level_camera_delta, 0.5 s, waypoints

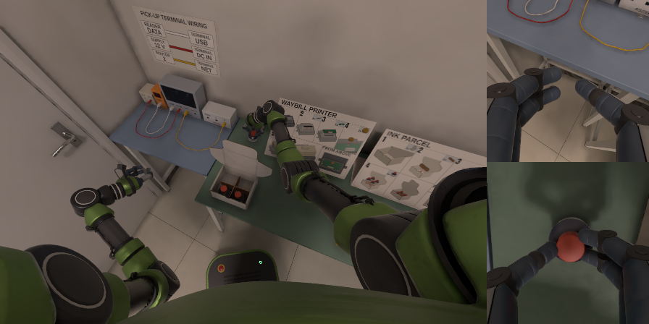R 54 789 664, -2 97 23, 98 6 -18, 20, tips 0 -18 144, 12 19 146, -12 20 146. L -426 704 380, 1 56 83, 100 0 -1, 14, tips 0 16 145, 12 -15 147, -12 -15 146. Base. Camera 852, 0 86 51, 100 0 0

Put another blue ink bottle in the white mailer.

R500320501500530500485t500519492i500485494m500484494 L500500500500500500499t500500500i500501500m500500500 B500500500
